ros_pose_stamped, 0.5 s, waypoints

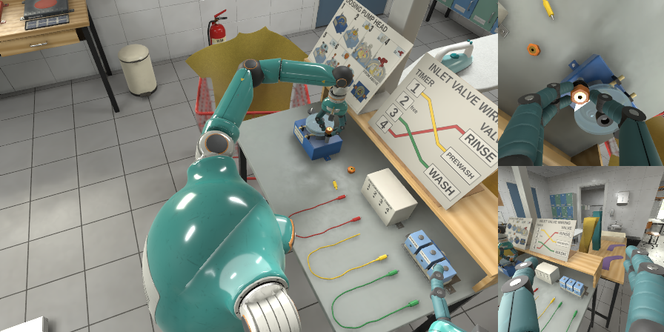R 376 -366 427, 88 47 -7, 48 -88 4, 126, tips 0 -75 146, 12 74 147, -12 74 147. L 526 364 140, 0 0 -100, -74 67 0, 23, tips 0 20 145, 12 -19 147, -12 -20 146. Base. Camera -79 -435 1050, 21 61 -76, 94 -34 -1
right_pose: {position: {x: 0.3760, y: -0.3657, z: 0.4270}, orientation: {x: -0.705, y: -0.193, z: -0.665, w: 0.153}}
right_gripper: {position: 0.1261}
right_thumb: {thumb_x: 0.0000, thumb_y: -0.0749, thumb_z: 0.1456}
right_index: {index_x: 0.0115, index_y: 0.0736, index_z: 0.1467}
right_middle: {middle_x: -0.0115, middle_y: 0.0736, middle_z: 0.1467}
left_pose: {position: {x: 0.5263, y: 0.3642, z: 0.1404}, orientation: {x: 0.406, y: -0.914, z: -0.002, w: 0.001}}
left_gripper: {position: 0.0227}
left_thumb: {thumb_x: 0.0000, thumb_y: 0.0200, thumb_z: 0.1451}
left_index: {index_x: 0.0115, index_y: -0.0191, index_z: 0.1465}
left_middle: {middle_x: -0.0115, middle_y: -0.0205, middle_z: 0.1465}
base: {forward: 0.0000, left: 0.0000, turn_left: 0.000}

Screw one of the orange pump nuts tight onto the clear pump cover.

left_pose: {position: {x: 0.5267, y: 0.3652, z: 0.1399}, orientation: {x: 0.169, y: -0.986, z: -0.002, w: 0.000}}
left_gripper: {position: 0.0017}
left_thumb: {thumb_x: 0.0000, thumb_y: 0.0022, thumb_z: 0.1384}
left_index: {index_x: 0.0115, index_y: -0.0047, index_z: 0.1420}
left_middle: {middle_x: -0.0115, middle_y: -0.0071, middle_z: 0.1424}
